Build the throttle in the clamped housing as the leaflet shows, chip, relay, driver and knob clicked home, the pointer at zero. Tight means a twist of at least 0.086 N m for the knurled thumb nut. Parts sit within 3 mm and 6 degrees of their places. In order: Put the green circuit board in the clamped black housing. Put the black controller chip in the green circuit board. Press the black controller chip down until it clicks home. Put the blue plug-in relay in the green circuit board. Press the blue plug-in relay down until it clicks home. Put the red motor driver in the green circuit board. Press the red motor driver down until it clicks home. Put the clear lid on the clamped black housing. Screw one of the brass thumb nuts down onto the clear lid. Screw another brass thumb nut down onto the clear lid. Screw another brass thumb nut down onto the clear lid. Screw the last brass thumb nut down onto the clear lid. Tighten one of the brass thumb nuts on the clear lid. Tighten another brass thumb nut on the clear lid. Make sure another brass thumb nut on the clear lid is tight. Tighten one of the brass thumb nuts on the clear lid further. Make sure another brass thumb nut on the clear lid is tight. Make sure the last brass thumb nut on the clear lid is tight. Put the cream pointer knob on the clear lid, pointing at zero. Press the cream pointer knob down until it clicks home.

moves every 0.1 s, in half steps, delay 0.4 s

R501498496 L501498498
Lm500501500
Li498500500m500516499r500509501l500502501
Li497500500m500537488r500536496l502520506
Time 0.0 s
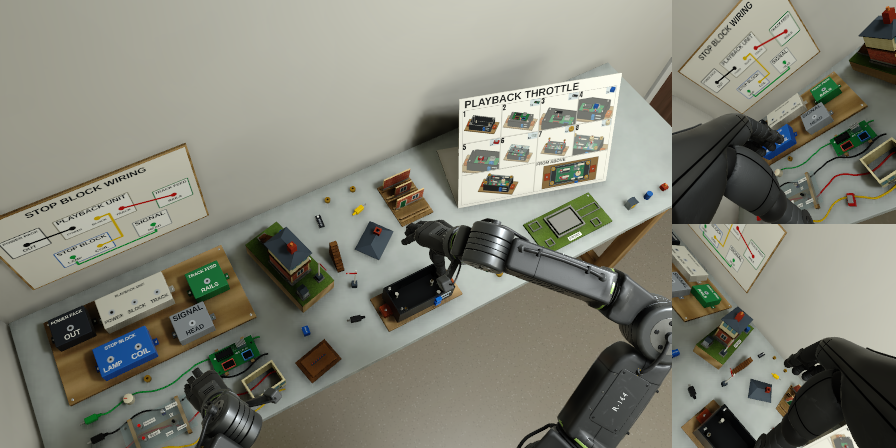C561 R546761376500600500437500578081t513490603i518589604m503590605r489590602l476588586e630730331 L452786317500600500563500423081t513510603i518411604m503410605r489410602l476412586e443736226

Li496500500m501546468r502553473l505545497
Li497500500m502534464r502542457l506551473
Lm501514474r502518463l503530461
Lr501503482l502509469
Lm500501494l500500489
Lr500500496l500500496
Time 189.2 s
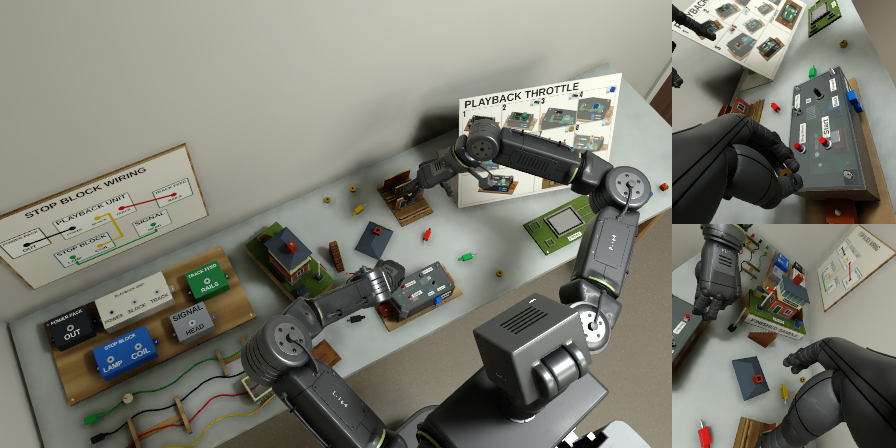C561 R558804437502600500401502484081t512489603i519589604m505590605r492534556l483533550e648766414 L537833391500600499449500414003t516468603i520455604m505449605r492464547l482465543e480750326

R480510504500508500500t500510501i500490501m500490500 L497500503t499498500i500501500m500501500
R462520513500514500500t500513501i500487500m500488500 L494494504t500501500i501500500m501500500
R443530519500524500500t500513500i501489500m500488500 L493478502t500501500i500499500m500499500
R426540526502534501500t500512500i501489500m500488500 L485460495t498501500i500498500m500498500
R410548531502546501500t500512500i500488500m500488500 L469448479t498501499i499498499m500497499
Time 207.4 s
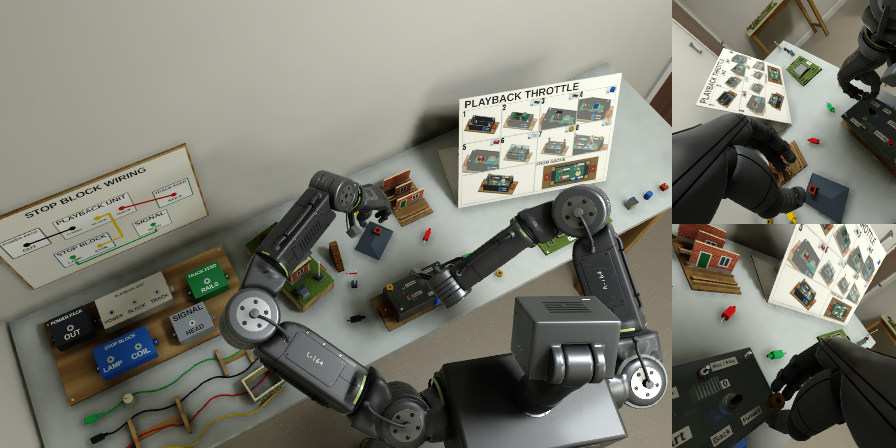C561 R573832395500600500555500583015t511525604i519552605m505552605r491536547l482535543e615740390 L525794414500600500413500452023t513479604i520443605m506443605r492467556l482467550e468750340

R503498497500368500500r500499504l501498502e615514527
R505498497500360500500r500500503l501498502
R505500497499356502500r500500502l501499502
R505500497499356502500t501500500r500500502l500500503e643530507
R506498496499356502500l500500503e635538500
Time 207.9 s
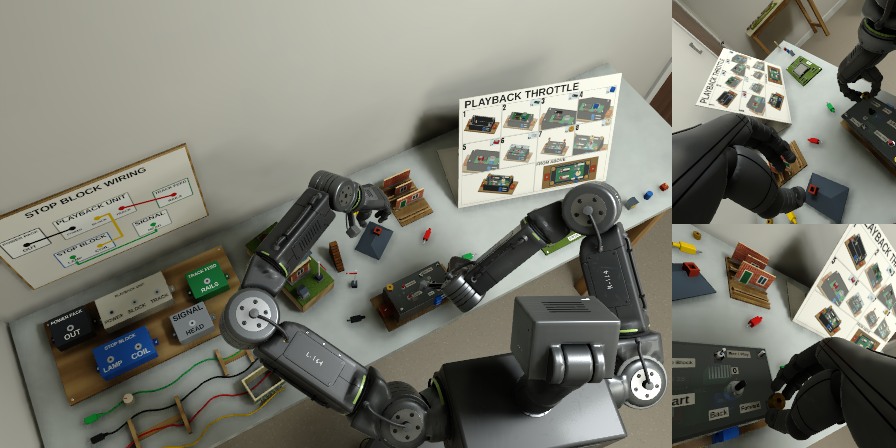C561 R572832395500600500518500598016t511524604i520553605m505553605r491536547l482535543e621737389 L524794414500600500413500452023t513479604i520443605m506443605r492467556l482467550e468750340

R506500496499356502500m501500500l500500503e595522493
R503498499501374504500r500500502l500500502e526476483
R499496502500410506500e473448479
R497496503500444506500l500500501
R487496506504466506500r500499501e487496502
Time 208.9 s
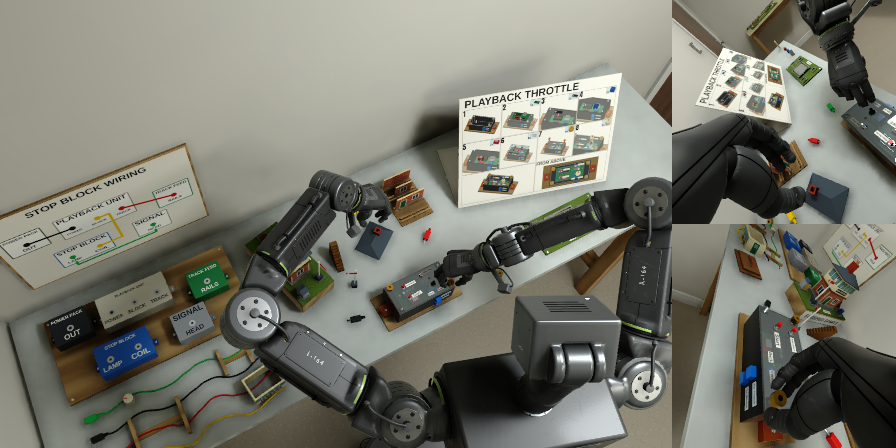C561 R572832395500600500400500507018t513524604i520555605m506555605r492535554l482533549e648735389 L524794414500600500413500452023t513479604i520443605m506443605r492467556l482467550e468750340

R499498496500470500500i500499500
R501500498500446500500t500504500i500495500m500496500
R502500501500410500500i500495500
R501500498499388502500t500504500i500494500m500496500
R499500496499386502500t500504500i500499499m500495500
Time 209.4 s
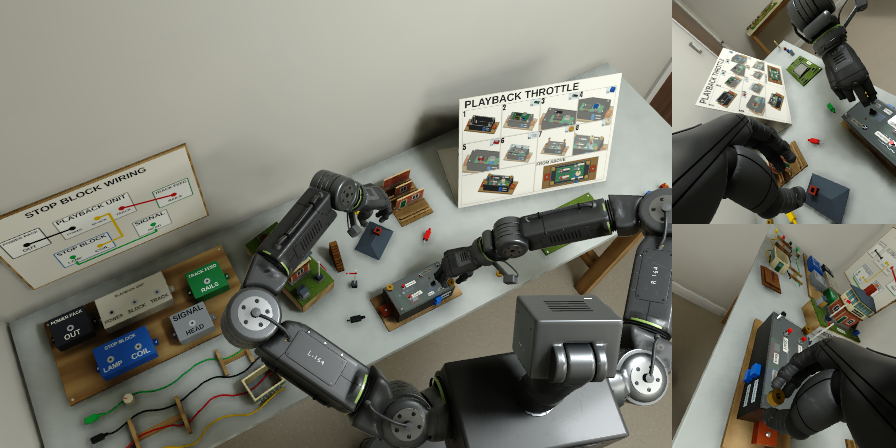C561 R573832395500600500401500486018t513524604i520555605m506554605r492534555l482533550e662755394 L525794415500600500413500452023t513479604i520443605m506443605r492467556l482467550e468750340

R500500494499412502500t500504500m500501500e444538517
R500500494499448502500t500501500i499495499m499500500
R502500494t500506498i499493499m500498499r500500499
Rt501511496i499492498m500495498r500500497l501500498
Ri499494498
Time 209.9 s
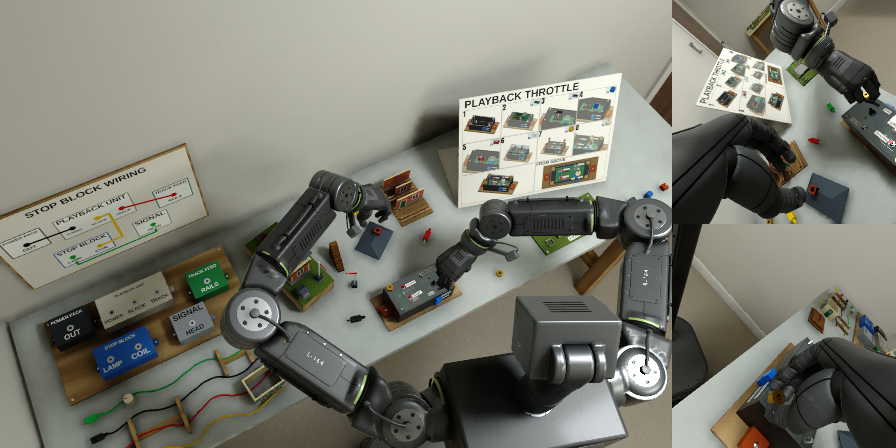C561 R573832395501600501426501433010t513528604i520552606m506550605r492534555l482533550e658770397 L525794415500600500413500451023t513479604i520443605m506443605r492467556l482467550e468750340

Rt501509497i500496499m500498499
R503500499500508500500t501511497i499496499m500497499r500500498l501500498
R501500498500536500500t501512496i499495498r500500498e521486494
R501500498501568498500m500496498r500500498l500500498
R501500498501602498500i499494498r500500498l500500498
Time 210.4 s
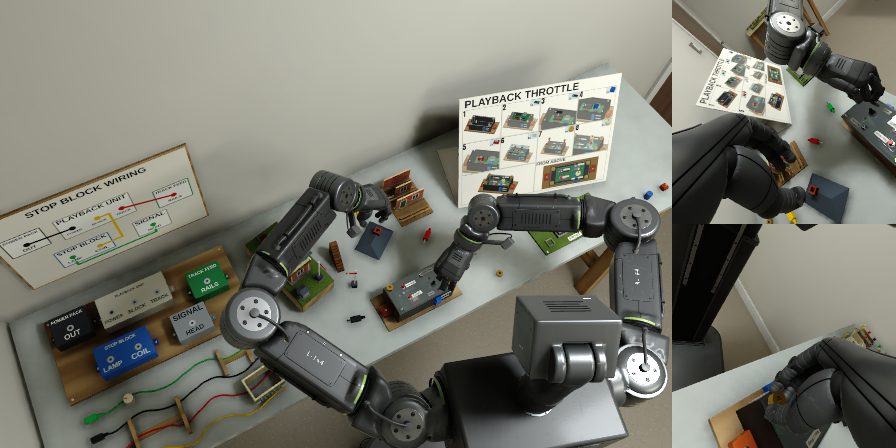C561 R572832395499600500443500418008t513528605i520548605m505549605r492534553l482533548e654773399 L525794414500600500413500452023t513479604i520443605m506443605r492467556l482467550e468750340

R500500500502620501500r500500498e543424478
R500498500501612503500t503512496r500501498l500501498e518398478
R500498500501596504500
R500500500499580504500e466390481
R501500496497578501500
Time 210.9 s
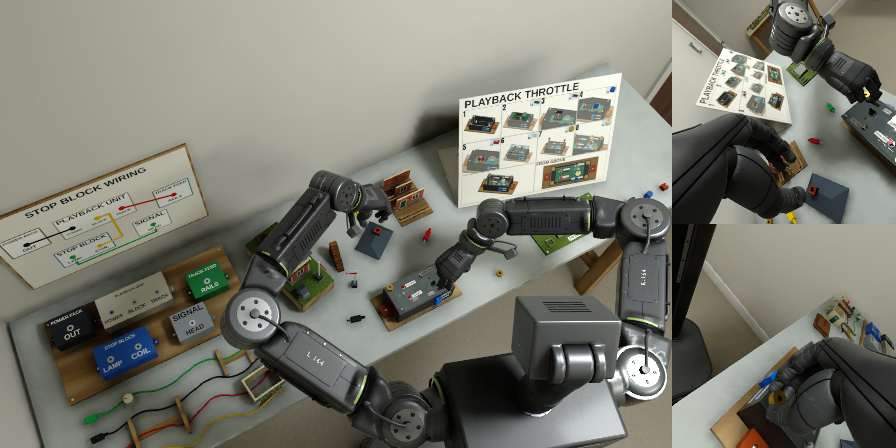C561 R573832395501600500425501434008t512529604i520549605m506549605r492533550l483533546e659769397 L525794415500600500413500452023t513479604i520443605m506443605r492467556l482467550e468750340

R501500496497592501500t502511496m499497499r500501499l500501499
R500500500499612502500
R501498503503632503500e486576525
R501498504505642504500e442554529
R499498504503646503500t505510497i498494498m500495498r499501499e387496524
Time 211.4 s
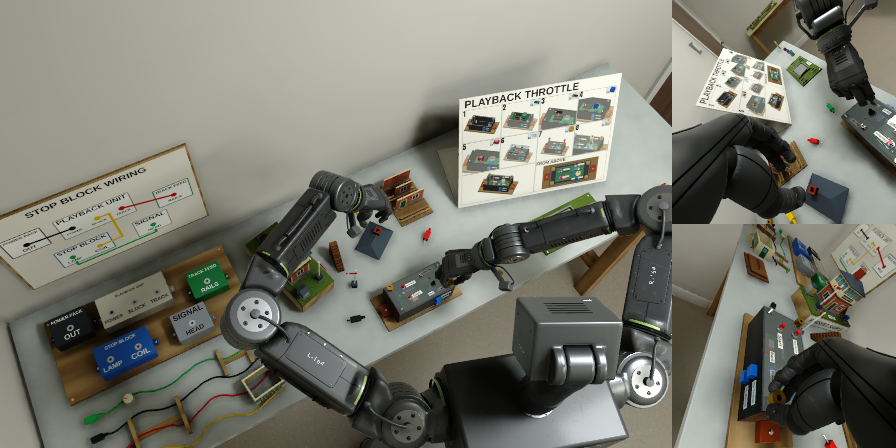C561 R573832395501600500400501508007t512529604i521549606m506549604r492534548l482534543e658748393 L525794414500600500413500452023t513479604i520443605m506443605r492467556l482467550e468750340

R499498502504646501500e344438508
R501498503503646499500e315398481
R504498501503646497500t503512496m500498499e309386452
R504498501505636497500e340416448
R504498501505618497500t503510497i499496498e383458458
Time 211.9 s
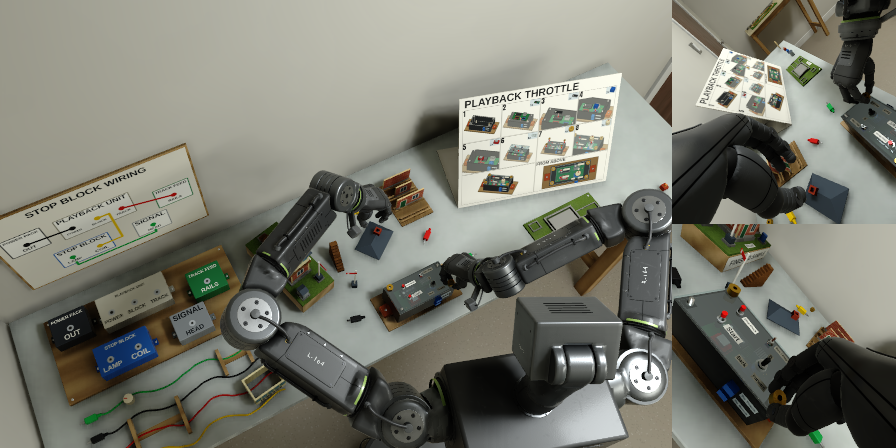C561 R573832395500600498444502583007t512529604i521549605m505549604r492535547l482535543e653759397 L525794414500600500413500452023t513479604i520443605m506443605r492467556l482467550e468750340

R504496501503580497500t501504499i500498499m500499500
R504496499501540498500t501500500i500501500m500501500
R503496499501488498500t501500500i500502500
R501496496501444498500t501500500i500503501m500502500e516480495
R500496494501404498500t501499499i500503500m500503500
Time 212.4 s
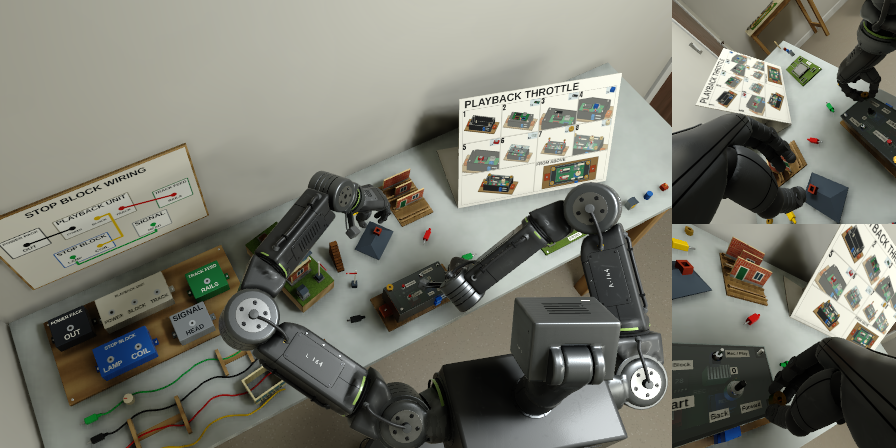C561 R573832395499600499539501592008t512528604i520548605m505548604r491536547l482535543e619740391 L524794414500600500413500452023t513479604i520443605m506443605r492467556l482467550e468750340

R502498494498378499500i500503500m500503500e584492513
R504498495498364499500e627522529
R505498497500358500500i500503500r500499501l500500501
R505498497501356503500m500502500l501498502e644526511
R505500497502354501500t500500501i500502500m500502501r500500504l500499503e638532503
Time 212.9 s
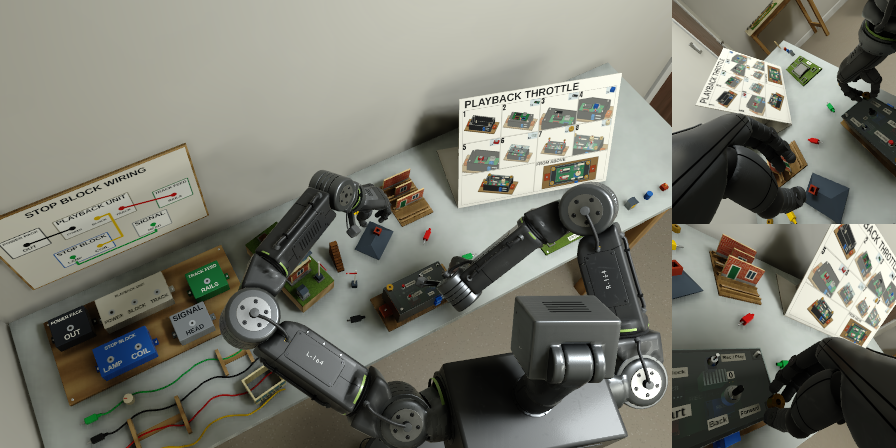C561 R573832395500600500529500596014t512524605i520550605m505550604r491536547l482535543e619737389 L524794415500600500413500452023t513479604i520443605m506443605r492467556l482467550e468750340

R504500495500356500500r500499503l500499503e619534497
R503500497499360502500r500499506l500499505e563500489
R501496503501388504500e502466482
R497496501500424506500r500500504
R491496503502454507500m501500500e447450483
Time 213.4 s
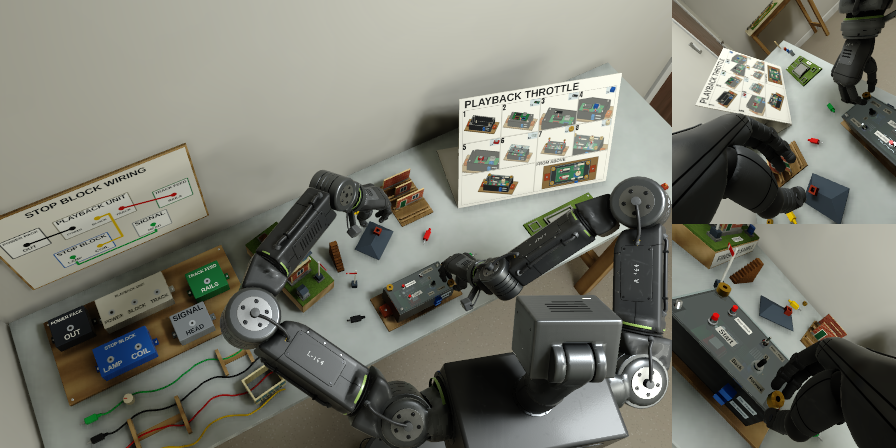C561 R573832395501600499434502575017t512524604i520554605m505553604r491535549l482533544e645741393 L525794415500600500413500452023t513479604i520443605m506443605r492467556l482467550e468750340

R487496502504470506500e504518508
R499496504501472503500e589620531
R510498501498470499500l501500501e603638532
R517500499496468499500t500504499e576614519
R509500497498468499500e537578510
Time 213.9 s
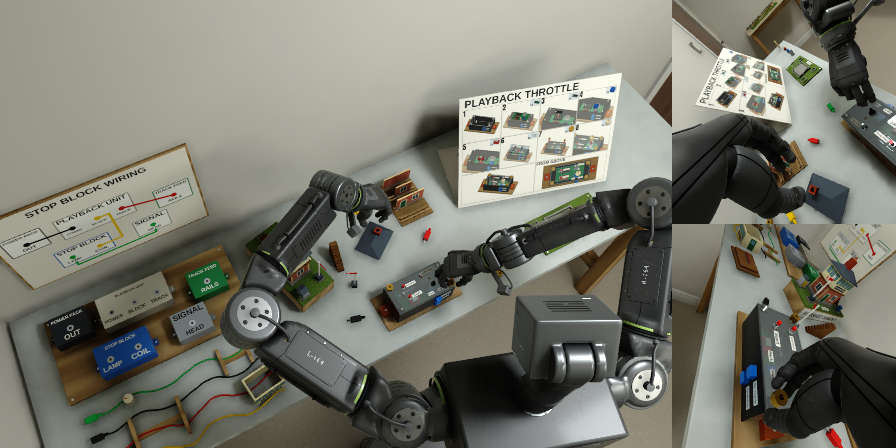C561 R573832395501600500400501510018t512524605i520555605m505554605r491534555l482532549e648735389 L525794415500600500413500452023t513479604i520443605m506443605r492467556l482467550e468750340

R502498494500470500500t500501500e523564507
R499498496500464500500t500503500i500498500m500497500
R501500498500432500500t500505500i500496500m500495500
R502500501500400500500t500505500i500496500m500495500
R501502498499386502500t500505500i500495500
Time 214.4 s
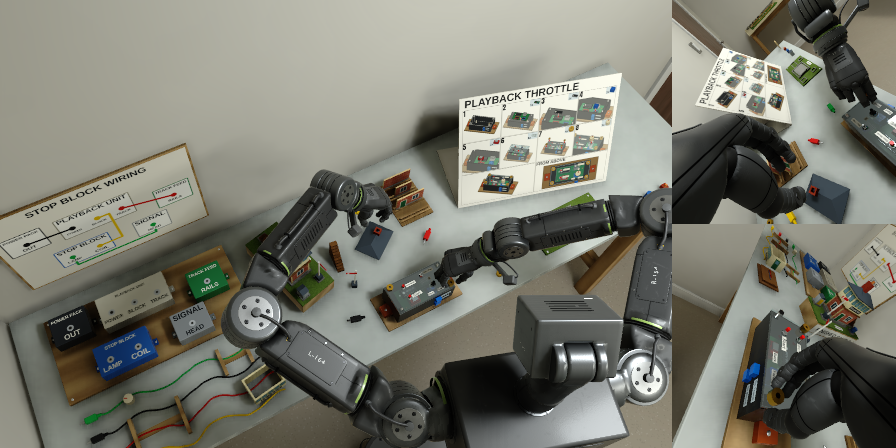C561 R573832395500600500401500489018t513524604i520555605m506554605r491534556l482532550e662755394 L525794415499600500413500452023t513479604i520443605m506443605r492467556l482467550e468750340

R498502493499392504500t500505500i499500500m500500499
R498502493499426502500t500504499i499498499m500497499
Rt501509496i499496498m499496498r500500498l500501498
R501500496500486500500t501513495i499494498m499494498l501500498
Ri499496499r500500497l501500498e493496502
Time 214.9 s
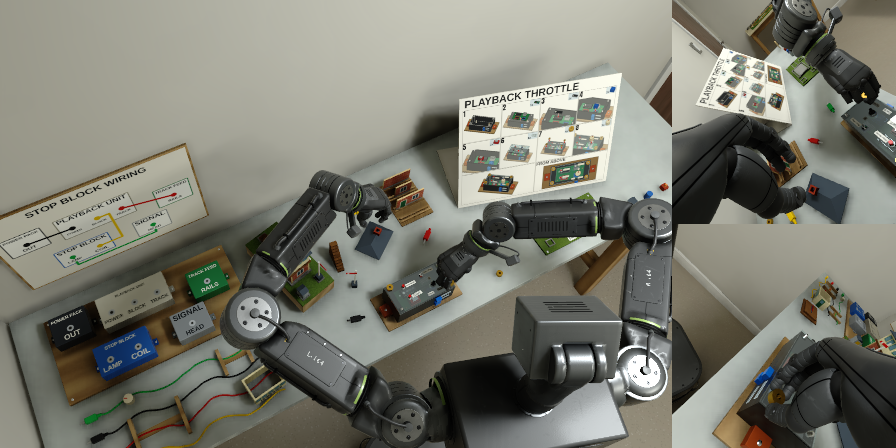C561 R573832395501600500419501441010t513529605i521552606m506551606r491534556l482532550e660770397 L525794415500600500413500451023t513479604i520443605m506443605r492467556l482467550e468750340

Rm500496499l501500498
Rr500500498l500500498
Rr500500498l500500498
R501500496503518499500r500500498l500500498
R501500496503548499500
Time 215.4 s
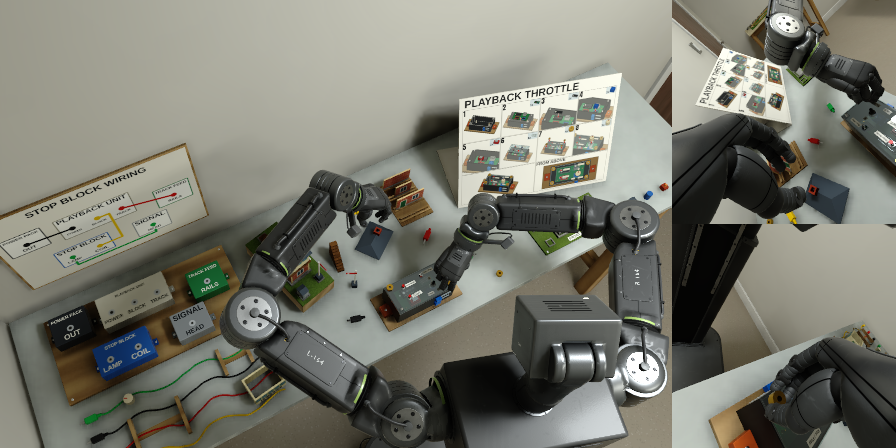C561 R573832395500600499443499418008t513528605i520550605m505549605r491534553l483533548e654774398 L525794415500600500413500452023t513479604i520443605m506443605r492467556l482467550e468750340

R501500498503584499500r500500498l500501498e549466485
R501500498503614499500
R498500499502622501500e537408478
R498498499501608503500i500496499r500501498l500501499
R498498499501592504500e478390482
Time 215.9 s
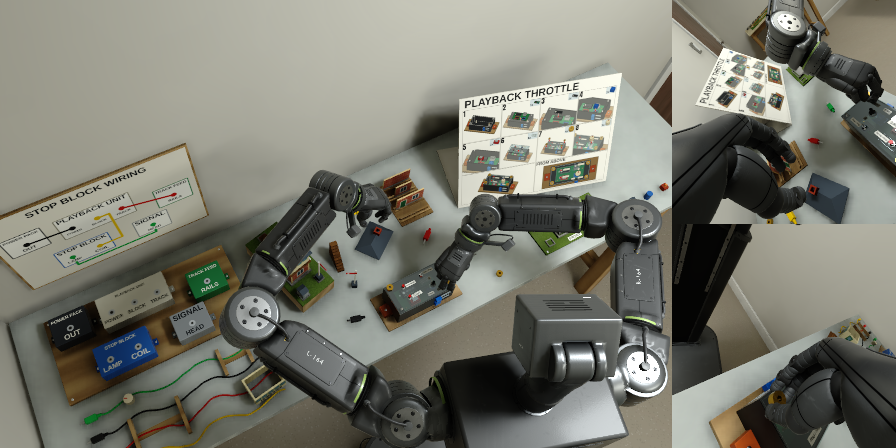C561 R573832395500600500435500424008t512528604i519550605m505549605r492534551l482533545e656773398 L525794415500600500413500452023t513479604i520443605m506443605r492467556l482467550e468749340

R501500498499582504500
R499500496497590501500
R499500497499608502500
R499498502501628503500e485568520
R499498504505640504500
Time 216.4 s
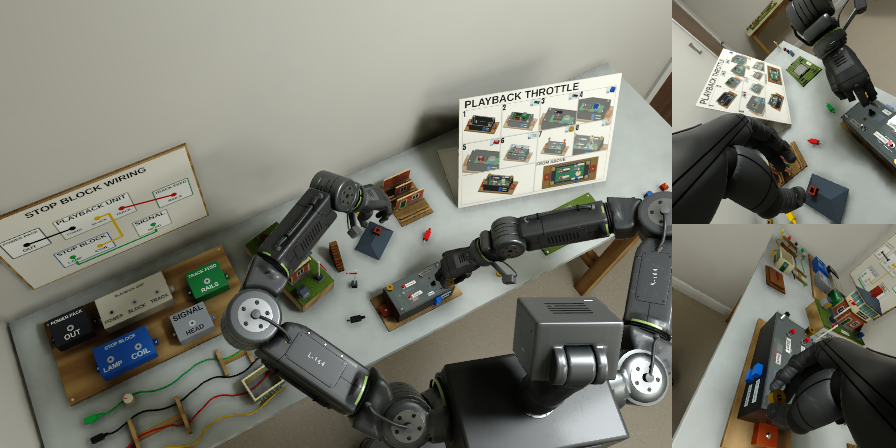C561 R573832395502600501400502492008t512529604i520550605m505548605r492535548l482534543e661755394 L525794414500600500413500452023t513479604i520443605m506443605r492467556l482467550e468750340

R499498502505646504500e403514527
R499498502504646501500e357452514
R499498502504646499500t504512496i498495498r500501499l500501500e322404492
R501498503505646497500e309386465
R503498503505638497500e325396445
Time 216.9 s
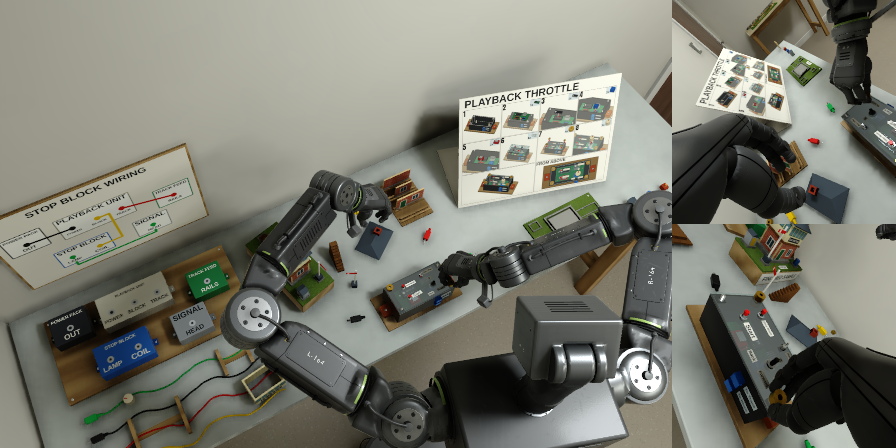C561 R573832395502600498424502565007t511530604i521550605m505549605r492535548l482534543e659760396 L525794414500600500413500452023t513479604i520443605m506443605r492467556l482467550e468750340

R503496503505624497500t504512496i499497499m500497499e365434449
R504496501503592497500t502506499i500499500m500499500
R504496501503554499500t500501500i501500500m500501500
R502496501501504498500t500499500i500501500
R501496498501456498500i500502500m500502500e509478492
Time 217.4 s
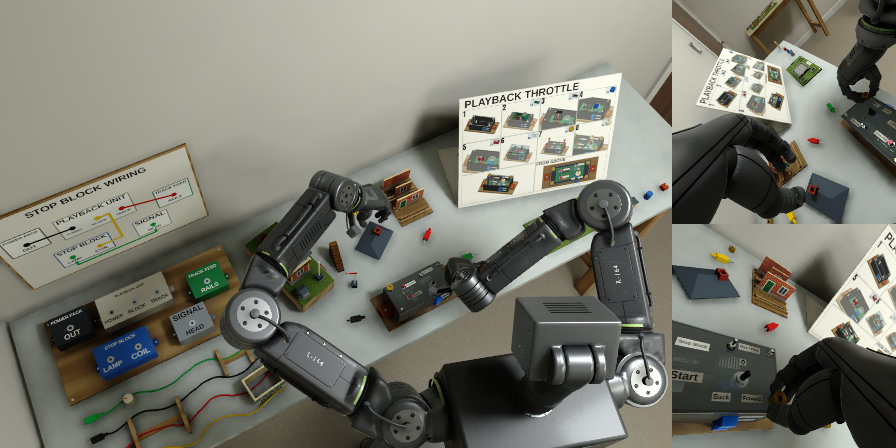C561 R573832395500600498517502599007t511529604i520549605m505548605r492536547l482535543e626744394 L524794414500600500413500452023t513479604i520443605m506443605r492467556l482467550e468750340

R501496496501414498500t501500499i500503500m500503500
R502498494500384500500t501499499i500503500m500503500
R504498495500368500500i500501500e620514527
R505498497500360500500
R505498497500356500500m500502500r500499501l500499501e646526516
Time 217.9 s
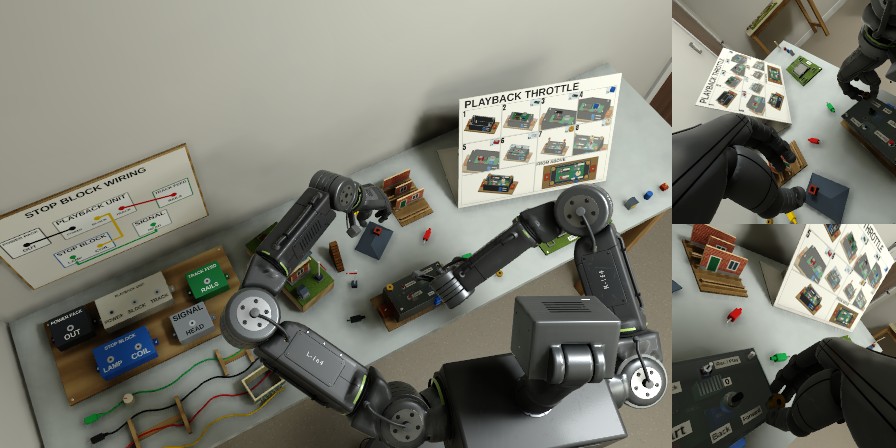C561 R573832395500600500546500589012t510525605i520550605m505550605r492536547l482535543e617740390 L525794415500600500413500452023t513479604i520443605m506443605r492467556l482467550e468750340

R505498497500354500500t501500500i500501500l500500502e641530506
R505498497500354500500i500502500r500499505l500499503e628538500
R505500497499356502500r500499504l501498505e587516493
R502498501501378504500e520474483
R499496502500416506500r500500502
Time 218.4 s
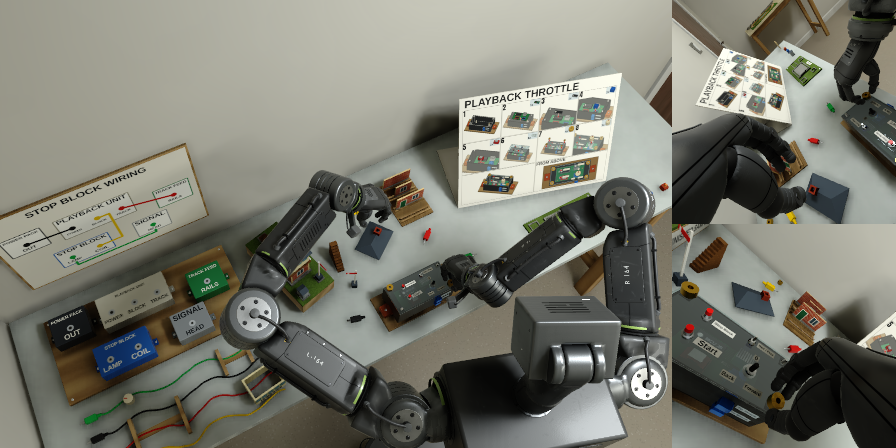C561 R573832395501600499457501590016t511524604i520552605m505553605r492535547l482535543e638739392 L525794415500600500413500452023t513479604i520443605m506443605r492467556l482467550e468750340

R496496501500448506500i500500501l500500501
R481498500504468508500m501500500r500500502l500500501e494512506
R493496502503472503500e586622532
R508498501500472500500r500500502e613654535
R520498502497470497500t501506500e584624519
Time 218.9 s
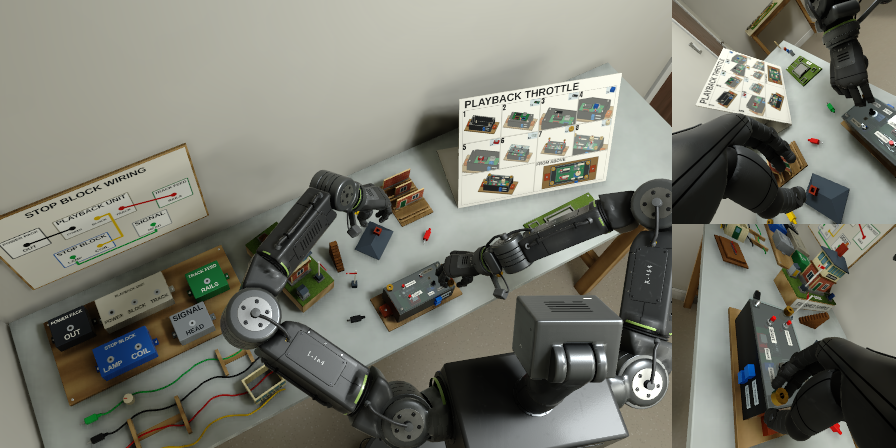C561 R573832395502600499402502518018t512524604i520554605m505555605r492534552l482533548e651738390 L525794415500600500413500452023t513479604i520443605m506443605r492467556l482467550e468750340

R513500500498470499500e544582508
R503500497500470500500t500501500e523562506
R499498496500470500500
R501498498500460500500t500504500i500495500m500497500l500500501e508556507
R504500499500428500500t500505500i500494500m500495500
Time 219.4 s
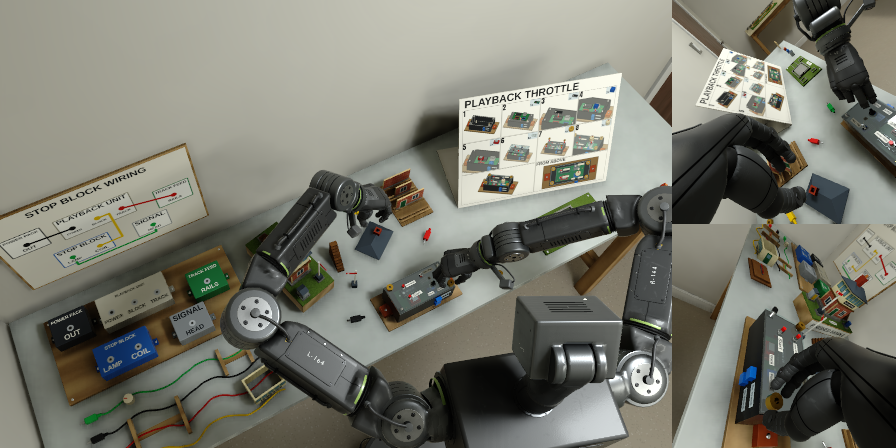C561 R573832395500600501400500496019t512523604i520554606m506554605r492534555l482533549e661753394 L525794415499600500413500452023t513479604i520443605m506443605r492467556l482467550e468750340

R503502499500396500500t500505500i500493499
R499502496499386502500t500505500i500498499m500495500
R498502493497398501500t500505500m500501500e436540521
R500500494497434501500t500504499i499496499m500499499
Rt501509497i499494499m500497499r500500499l500500498
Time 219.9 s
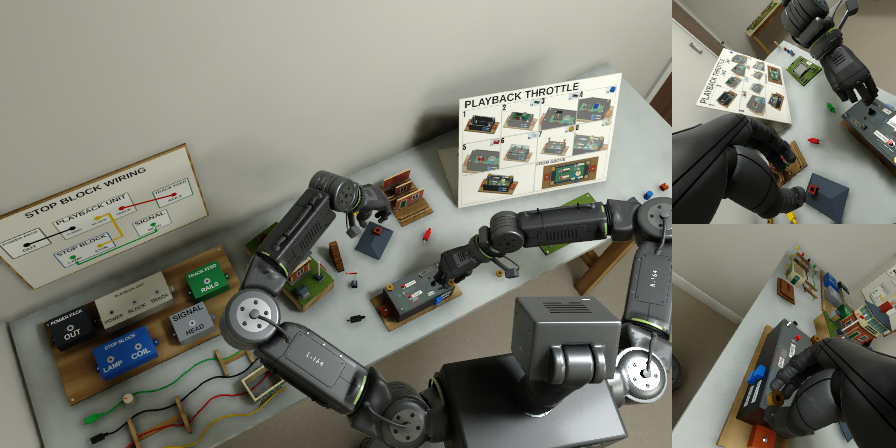C561 R573832395501600501404501473014t513526605i520552606m506553605r492534555l482533550e664766395 L524794414500600500413500452023t513479604i520443605m506443605r492467556l482467550e468750340

R501500496t502514495i499493498m499494498r500500497l501500498
R501500496502496501500
Rt502514495m500496498r500500498l501500498
Rt501513495r500500498
Rr500500498l500500498
